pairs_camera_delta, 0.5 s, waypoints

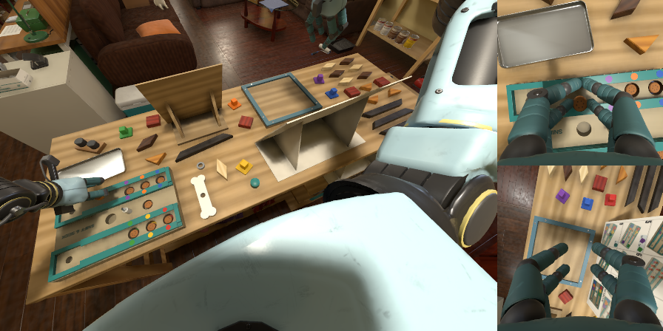R 239 -411 530, 27 27 93, 61 69 -38, 32, tips 19 -24 131, 19 24 131, -19 24 131, -19 -24 131. L -458 73 496, -14 7 99, 95 -26 15, 0, tips 19 9 128, 19 -6 127, -19 -17 131, -19 18 131. Base. Camera 558, 0 -48 -88

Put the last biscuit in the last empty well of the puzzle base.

R: position x=+0 y=+0 z=+0 rotation rx=+0.1 ry=+0.0 rz=+0.0 grip=+1 thumb thumb_x=+0 thumb_y=+0 thumb_z=+0 index index_x=+0 index_y=+0 index_z=+0 middle middle_x=+0 middle_y=+0 middle_z=+0 ring ring_x=+0 ring_y=+0 ring_z=+0 | L: position x=+31 y=+62 z=-12 rotation rx=-0.6 ry=+3.9 rz=+6.7 grip=+1 thumb thumb_x=+0 thumb_y=+0 thumb_z=+0 index index_x=+0 index_y=+1 index_z=+0 middle middle_x=+0 middle_y=+12 middle_z=-4 ring ring_x=+0 ring_y=-12 ring_z=-4 | base forward=+0 left=+0 turn_left=+0.0
